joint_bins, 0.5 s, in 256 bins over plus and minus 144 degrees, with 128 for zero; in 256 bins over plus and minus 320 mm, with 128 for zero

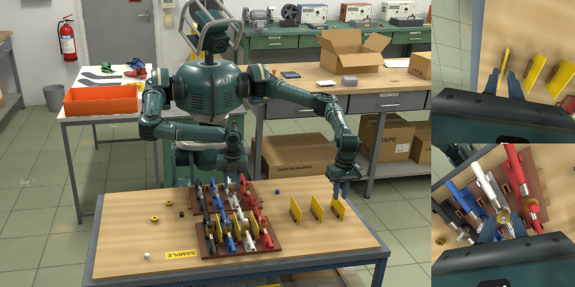R joints 82 9 -92 89 -97 87 -86, 430 30 74, 0 0 -100, 24 97 0, 33. L joints 85 45 -89 56 89 -85 12, 583 395 90, 1 -1 -100, 1 -100 1, 21. Torso joints 419. Base. Camera 1752 -229 903, -89 13 -44, 15 99 0

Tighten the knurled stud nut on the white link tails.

129 128 127 128 129 127 88 43 128 128 128 128 128 128 128 49 128 128 128 128
